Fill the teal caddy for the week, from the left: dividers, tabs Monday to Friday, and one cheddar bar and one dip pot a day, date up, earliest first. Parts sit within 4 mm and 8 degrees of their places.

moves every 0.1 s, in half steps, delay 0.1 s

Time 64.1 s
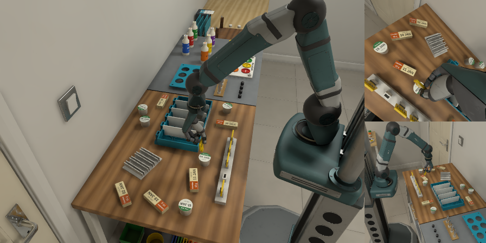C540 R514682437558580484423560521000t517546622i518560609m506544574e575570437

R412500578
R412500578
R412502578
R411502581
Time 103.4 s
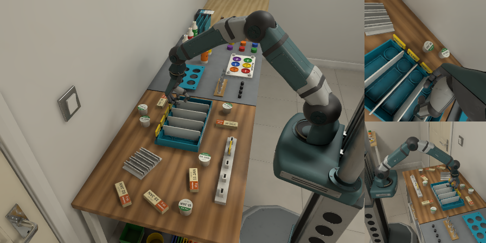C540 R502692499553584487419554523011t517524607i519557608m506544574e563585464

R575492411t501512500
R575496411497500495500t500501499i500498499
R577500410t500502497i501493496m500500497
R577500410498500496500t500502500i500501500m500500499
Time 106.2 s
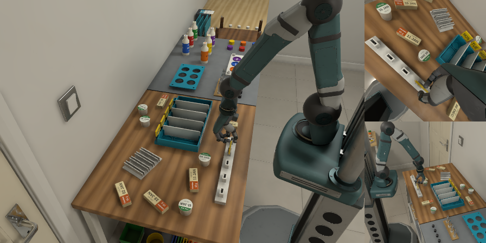C540 R548695445558580485423560520000t517538622i518557608m506544574e591564439

hold
R500502500t499499501
R499512503500502500500t500499501
R497522504500504500500t500499501
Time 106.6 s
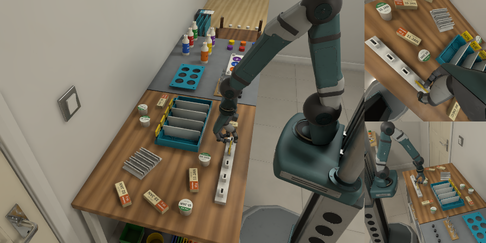C540 R548696445558580485423560520000t516537623i518557608m506544574e590564439

R496530505
R496530502
R500528500t500499500
R503522501
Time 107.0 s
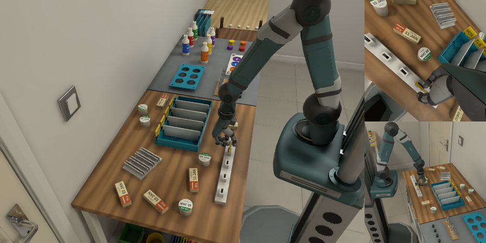C540 R548702446558580484423560521000t516536624i518557608m506544574e584567441

R503514501
hold
hold
hold
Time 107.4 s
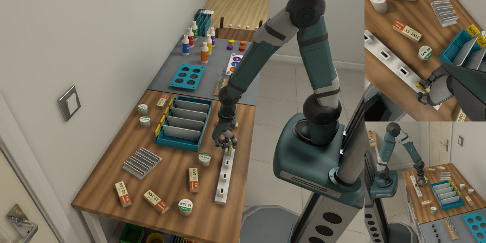C540 R548704446558580484423560521000t516535624i518557608m506544574e582567441

hold
Rt499487501
Rt500504500
Rt502516497
hold
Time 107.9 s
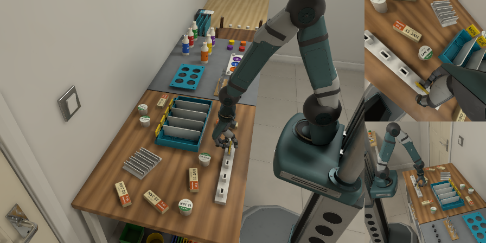C540 R548704446558580484423560521002t516533624i518557608m506544574e582567441

hold
Rt501509497
Rt500509496
Rt502509497
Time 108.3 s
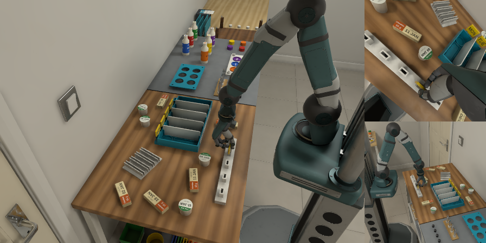C540 R548703446558580484423560521000t517544622i518558608m506544574e583567441

Rt502508497
hold
Rt501507497
hold
R500498500
R500486500
R500472500
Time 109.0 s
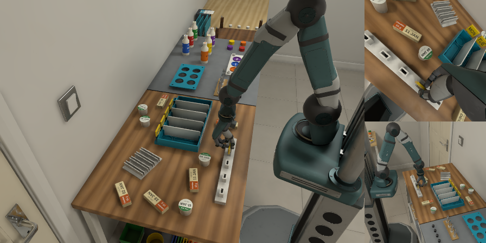C540 R548703446558580484423560521000t517545622i518559608m506544574e584567441

R498454501
R498440501
R496426505
R491420514
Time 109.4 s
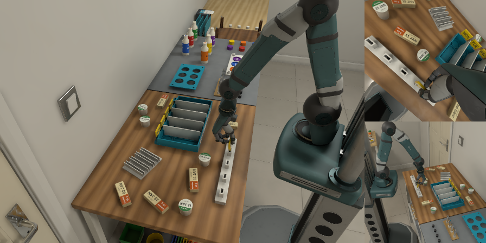C540 R547693446558580484423560521000t517545622i518559608m506544574e594563438

R472440542
R452470573
R439492591
R438498596
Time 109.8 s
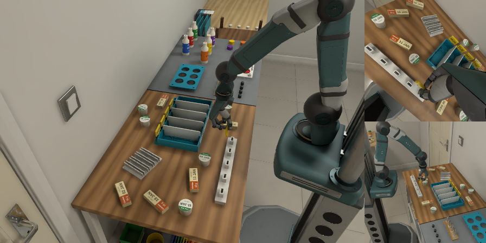C540 R541683456558580484423560521000t517545622i518559608m506544574e593564441

R439500595
R439502595
R438502596
R439500595
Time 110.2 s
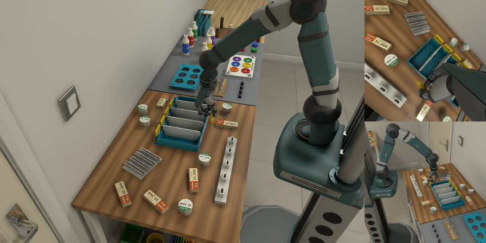C540 R528682476558580484423561521000t517545622i518559608m506544574e581570451

R439500595
R439502595
R438502596
R439500595
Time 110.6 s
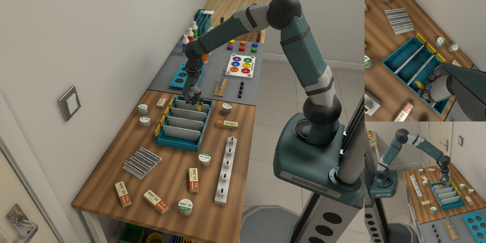C540 R515682496558580484423561521000t517545622i518559608m506544574e570579462

R439500595
R439500595
R438500593
R438502593
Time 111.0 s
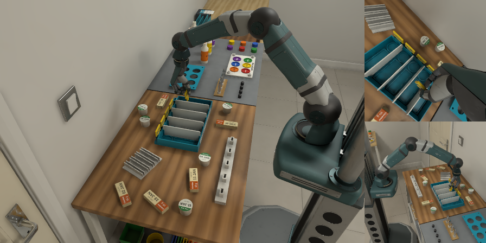C540 R503682516558579484423561521000t517545622i518559608m506544574e561594473

R442512587
R450524576
R469532548
R488532520
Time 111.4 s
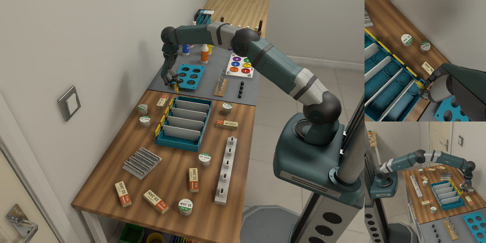C540 R492686532559579484423561521000t517545622i518559608m506544574e553617483

R497518504
hold
hold
R500500500
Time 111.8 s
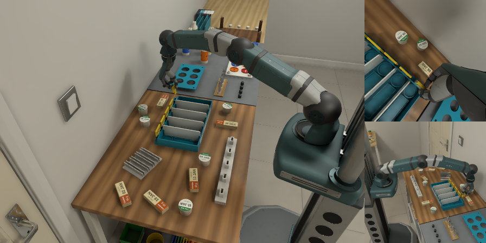C540 R491689533558580484423560521000t517545622i518559608m506544574e552619484

hold
R500502500
R500512500505500504500
R499522498506500508500
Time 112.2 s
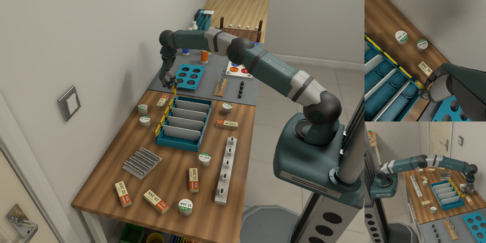C540 R491690533558580484423560521000t517545622i518559608m506544574e553617483

R501530497507498510500
R501536497507496510500
R502532499506498508500
R500522500
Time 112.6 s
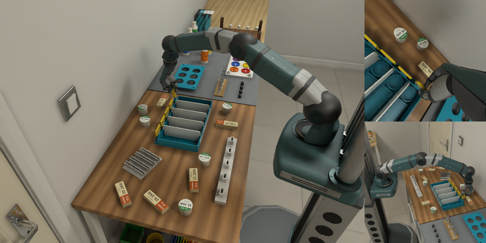C540 R491697533553584489419554523000t517545622i518559608m506544574e554612482

R500518500
R500522500
R500524500
R500520500
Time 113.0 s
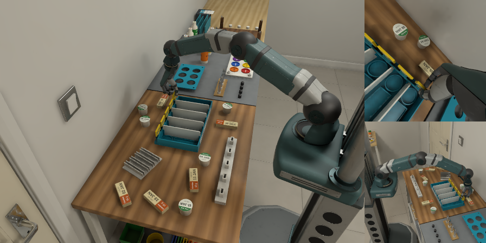C540 R491701533552585490418553524000t517545622i518559608m506544574e554614482

R500512500
hold
hold
hold
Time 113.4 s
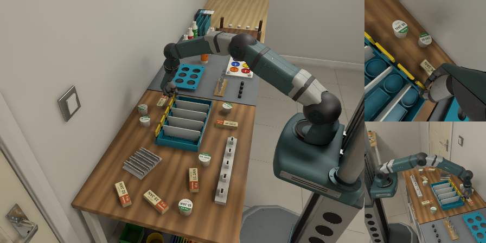C540 R491703533552585490418553524000t517545622i518559609m506544574e553614483

Rt508480504i500499500
Rt507474505i500499500
Rt508473504i500501500
R500500500t498497501i500501500
Rt494511499
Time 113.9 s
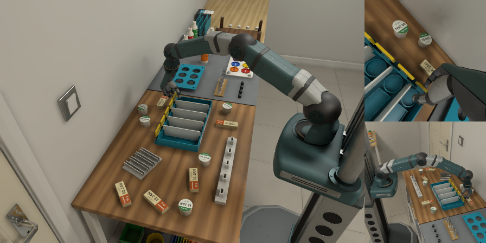C540 R491703533552585490418553524016t525520627i518559608m506544574e553614482

Rt492515498
Rt495510498
hold
Rt499503499
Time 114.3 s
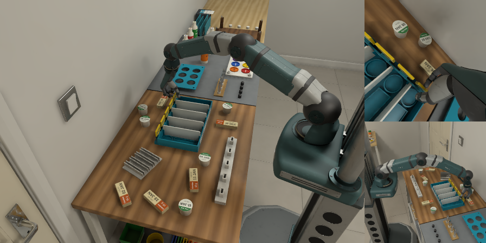C540 R491703533552585490418553524002t517535625i518559609m506544574e553614482

hold
hold
R500484500
R498466501
R498442501
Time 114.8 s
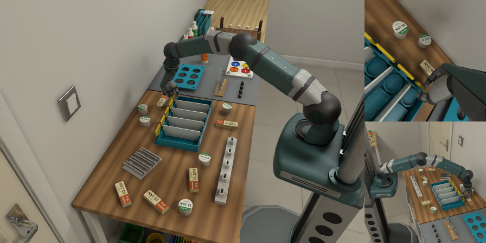C540 R491700533552585490418553524000t516537624i518559609m506544574e554613482

R503424501
R523418501502506504500
R548426504503512505500
R573452507505518509500
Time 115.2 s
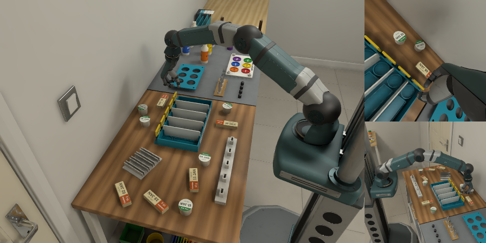C540 R495685534550586489418550528000t516537624i518559609m506544574e559601480

R588480508507520510500
R575496506506518508500
R549498503503512505500
R522500504501506502500
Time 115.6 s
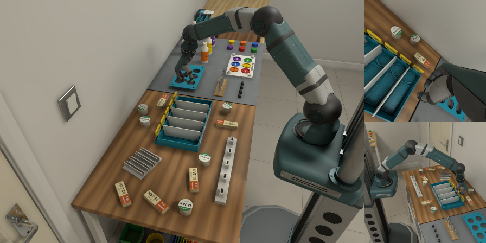C540 R509682535543589487419544539000t516537624i518559609m506544574e570588476

hold
hold
hold
Rt500492500i502494501m499495501
Rt501485500i503490493m499500506
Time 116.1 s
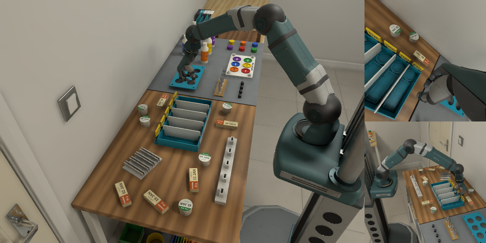C540 R510682535543589487420544540000t516536624i518559609m506543575e570588476

Rt501479501i502490493m499503509
Rt500477500i501490492m500503509
Rt499480500i500492492m500504509
Ri500492491m500505509
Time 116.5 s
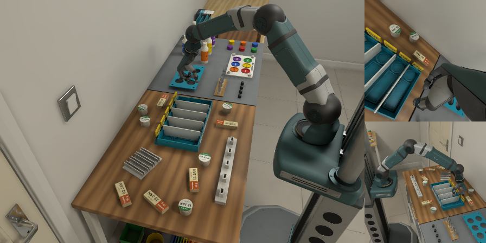C540 R510682535543589487420544540017t517512625i521546601m505544585e570588476

Ri500493491m500506509
Ri499494491m500507508
Ri499494491m499507508
Ri499495491m499508508
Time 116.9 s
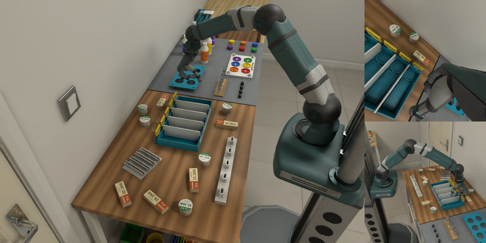C540 R510682535543589487420544540026t516503625i521537588m505552596e570588477

Ri499496490m500509507
Ri499498492m500509507
Ri500500494m500510506
Ri500501496m500511506 B500500506
